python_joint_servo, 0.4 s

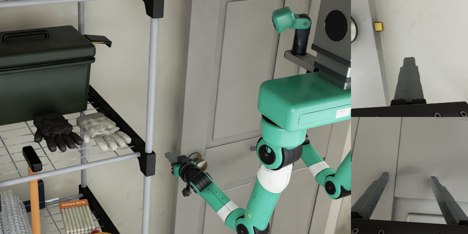R joints 0 13 99 0 -54 0, 535 -200 967, 84 0 -54, 0 100 0, 80. L joints 12 3 103 32 -27 -29, 521 251 1036, 99 -3 -12, 3 100 -3, 0. Torso joints 577. Camera -1002 1134 2083, 77 -45 -45, -48 -87 6
right.servo_j([0.003, 0.221, 1.719, 0.005, -0.940, -0.005])
right.gripper.move(0.080)
left.servo_j([0.209, 0.058, 1.792, 0.556, -0.463, -0.503])
left.gripper.move(0.000)
torso.move(0.577)

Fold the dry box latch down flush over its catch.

right.servo_j([0.003, 0.220, 1.719, 0.003, -0.940, -0.003])
left.servo_j([0.201, 0.078, 1.738, 0.800, -0.088, -0.743])
